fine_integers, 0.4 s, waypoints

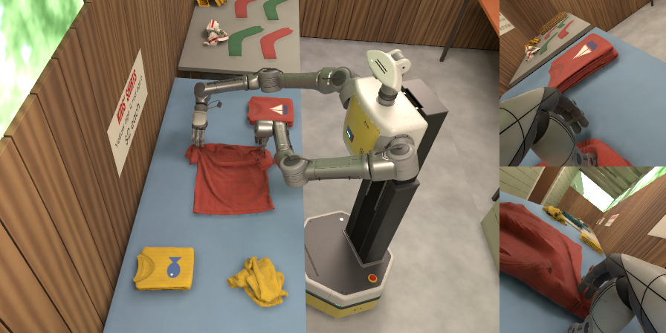R 663 -466 28, 13 32 -94, 36 87 34, 47, tips 13 18 134, 25 83 135, 6 81 135, -12 79 131. L 381 -366 28, 1 5 -100, 22 97 5, 42, tips 14 -22 134, 24 -81 135, 7 -80 135, -11 -81 131. Base. Camera 946 1076 1590, -22 -63 -74, -96 29 4
66289,-46571,2782,5834,29740,5250,4742,1330,1816,13358,2484,8268,13536,620,8087,13511,-1158,7877,13132,38125,-36603,2794,3542,31186,799,4170,1396,-2243,13394,2430,-8113,13538,653,-7952,13535,-1116,-8130,13131,0,0,0

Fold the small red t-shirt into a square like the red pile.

66253,-46668,2983,5708,29768,5229,4597,1333,1893,13364,2454,8255,13524,602,8190,13496,-1172,8190,13139,38196,-36526,2977,3539,31185,801,4418,1405,-2104,13379,2437,-8147,13536,670,-8093,13527,-1108,-8143,13142,0,0,0
